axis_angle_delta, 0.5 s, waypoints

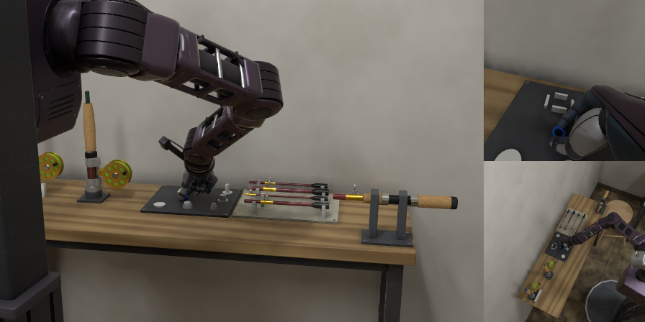R 580 -57 15, 5 46 -89, 99 -12 -1, 6, tips 13 25 104, 13 50 105, 5 37 60, -8 34 54, -18 33 49. Base. Camera -802 -627 537, 91 29 -28, 30 -95 0

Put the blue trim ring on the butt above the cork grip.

position: -0.6 3.9 7.9; rotation: 0.03 -0.02 1.00 4.4; gripper: 0.0; thumb: 0.1 0.6 -0.2; index: 0.1 -0.5 -0.2; middle: 0.0 0.0 -0.4; ring: 0.0 0.0 -0.3; little: 0.0 0.0 -0.4
base: 0.0 0.0 0.0
